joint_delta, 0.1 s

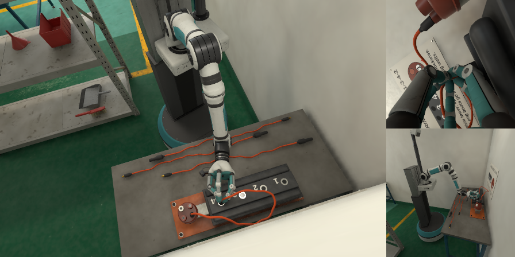R joints 11 62 98 -155 79 78, 760 -243 967, 81 -58 13, 59 81 -7, 6, tips 0 -7 141, 10 -8 144, 8 10 144, -9 10 145, -10 -6 144. Torso joints 704. Base. Camera 853 -335 1828, -42 16 -89, 52 85 -9

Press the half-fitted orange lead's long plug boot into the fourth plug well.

R499492507501493500516t500517487i468515468m478471469r523471469l532515469 B500500500
